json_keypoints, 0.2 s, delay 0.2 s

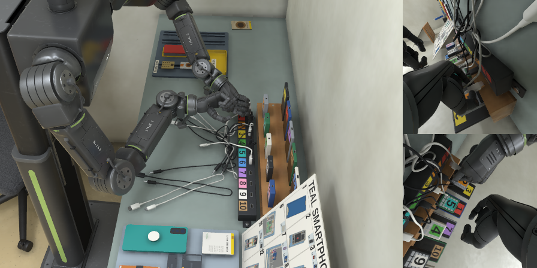R 483 55 140, 85 -51 -14, 52 83 17, 5, tips 15 27 91, 15 52 92, 5 36 62, -9 34 55, -18 33 50. L 535 173 66, 93 5 -37, -5 100 -1, 4, tips 14 -26 91, 15 -49 93, 5 -38 55, -8 -35 49, -18 -35 44. Base. Camera 492 -991 1109, -7 70 -71, 99 11 0
{"right": {"points": [380.9, 116.2, 156.0, 476.4, 44.9, 137.5, 489.5, 65.7, 141.7], "thumb": [14.6, 26.7, 90.5], "index": [15.2, 52.1, 91.8], "middle": [5.4, 36.3, 62.4], "ring": [-8.7, 33.6, 55.3], "little": [-18.2, 33.0, 50.5]}, "left": {"points": [423.3, 167.5, 110.7, 534.0, 185.2, 66.2, 535.3, 161.0, 66.4], "thumb": [14.5, -26.4, 90.7], "index": [15.3, -49.0, 92.6], "middle": [5.2, -37.6, 55.1], "ring": [-8.4, -35.3, 49.2], "little": [-18.3, -34.7, 44.3]}, "base": [0.0, 0.0, 0.000]}

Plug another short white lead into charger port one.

{"right": {"points": [381.0, 116.3, 156.0, 476.6, 45.1, 137.5, 489.6, 65.8, 141.7], "thumb": [14.7, 26.8, 90.3], "index": [15.3, 51.5, 91.5], "middle": [4.6, 36.4, 62.0], "ring": [-8.8, 33.7, 55.3], "little": [-18.0, 33.0, 50.5]}, "left": {"points": [422.3, 167.1, 100.7, 533.8, 182.2, 57.6, 534.7, 162.3, 57.7], "thumb": [15.4, -31.9, 88.3], "index": [16.1, -43.6, 89.6], "middle": [5.2, -37.6, 55.2], "ring": [-8.4, -35.3, 49.4], "little": [-17.7, -34.7, 43.7]}, "base": [-0.1, -0.2, 0.000]}
